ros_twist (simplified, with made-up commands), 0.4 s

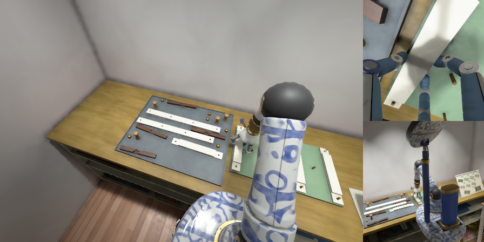R 517 5 36, 1 5 -100, -1 -100 -5, 41, tips 0 -36 147, 21 13 145, -19 14 144. Base. Camera 12 176 773, 60 21 -78, 33 -94 0

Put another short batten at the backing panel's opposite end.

twist: {linear: {x: 0.000, y: 0.000, z: -0.024}, angular: {x: 0.00, y: 0.00, z: 0.00}}
gripper: {position: 0.025}
thumb: {thumb_x: 0.000, thumb_y: 0.000, thumb_z: 0.000}
index: {index_x: 0.000, index_y: 0.000, index_z: 0.000}
middle: {middle_x: 0.000, middle_y: 0.000, middle_z: 0.000}
cmd_vel: {linear: {x: 0.000, y: 0.000}, angular: {z: 0.000}}
